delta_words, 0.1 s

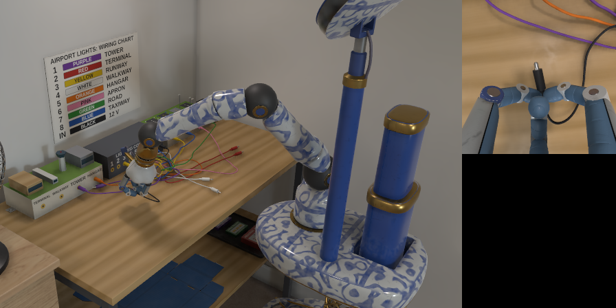R -265 915 1447, -25 94 21, 93 18 32, 10, tips 0 -4 131, 10 9 131, 18 -10 95. Base. Camera 960, 2 46 89, 100 -4 0

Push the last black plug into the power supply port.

R right 43 up 2 away 31 tipaway 1 cw 7 close 10t500504497i498495498m500500500 B500500500
